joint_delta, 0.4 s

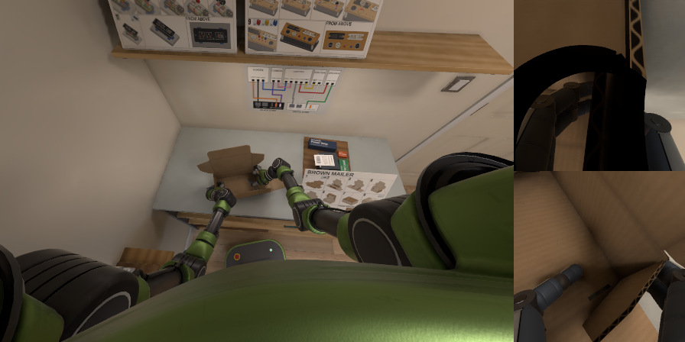R joints -1 13 53 46 -79 -12, 557 -61 26, 54 55 -63, 84 -43 34, 54, tips 0 -28 143, 12 44 146, -12 43 147. L joints -25 -2 72 -59 -69 -22, 525 152 27, 69 1 -72, -4 100 -3, 4, tips 0 9 144, 12 -11 146, -12 -12 144. Torso joints 758. Base. Camera 87 -12 966, 46 -8 -88, -18 -98 0

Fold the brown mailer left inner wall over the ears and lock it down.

R494498492495518499504t500491502i500494500m500494500 L474523404410486575497t500491496i500508497m500502499 T497 B500500500
